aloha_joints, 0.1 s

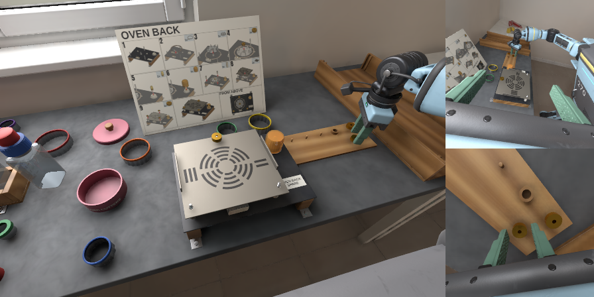R joints 111 65 -93 75 -90 80 -52, 535 -522 834, 0 0 -100, 87 -49 0, 39. L joints 96 42 -19 92 -57 91 -32, 499 209 1220, 0 -95 -33, -100 0 0, 110. Torso joints 386. Base. Head -14 49. Camera 198 -20 1286, 64 -16 -75, -25 -97 0
[1.683, 0.728, -0.327, 1.606, -1.002, 1.585, -0.560, 1.00, 1.945, 1.142, -1.624, 1.302, -1.573, 1.400, -0.901, 0.35, 0.386, 0.000, 0.000, 0.000, -0.251, 0.850]

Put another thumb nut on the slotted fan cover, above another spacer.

[1.687, 0.728, -0.327, 1.605, -1.002, 1.586, -0.558, 1.00, 1.938, 1.139, -1.638, 1.299, -1.570, 1.377, -0.901, 0.35, 0.385, 0.000, 0.000, 0.000, -0.251, 0.850]
